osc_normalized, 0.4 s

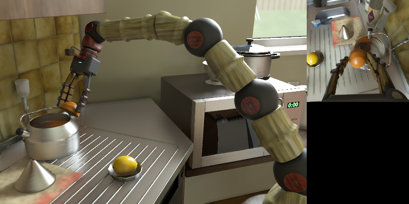R 760 95 159, 4 52 -85, 100 -8 -1, 67. Camera 53 769 505, 46 -82 -34, -87 -49 0

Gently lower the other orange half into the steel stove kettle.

[0.257, 0.083, -0.016, 0.011, -0.003, 0.006, 0.01]
